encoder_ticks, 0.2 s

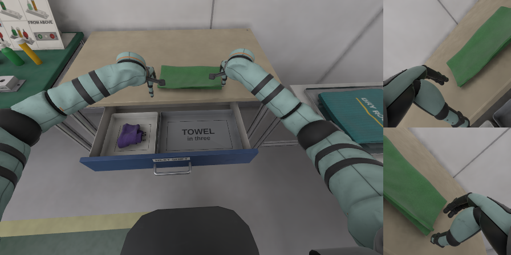R joints 58 33 -35 82 44 -84 72, 672 -167 201, 21 -1 -98, 98 -8 21, 46, tips 12 10 105, 18 69 106, 3 69 105. L joints 69 43 -57 90 58 -82 85, 633 126 207, 15 0 -99, -99 2 -15, 79, tips 13 7 104, 17 -83 106, 3 -85 106. Torso joints 238. Base. Head -3 49. Camera 139 -4 630, 55 -3 -83, -5 -100 1
2710,2423,1646,2980,2549,1093,2869,46,12,10,105,18,69,106,3,69,105,2834,2537,1400,3077,2704,1114,3018,79,13,7,104,17,-83,106,3,-85,106,238,0,0,2048,2015,2602

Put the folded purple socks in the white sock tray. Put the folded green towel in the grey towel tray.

2719,2405,1640,2964,2537,1093,2875,47,12,10,105,18,69,106,3,69,105,2865,2463,1391,2927,2650,1222,2927,79,13,7,104,18,-86,105,3,-85,106,238,0,0,2048,2014,2604
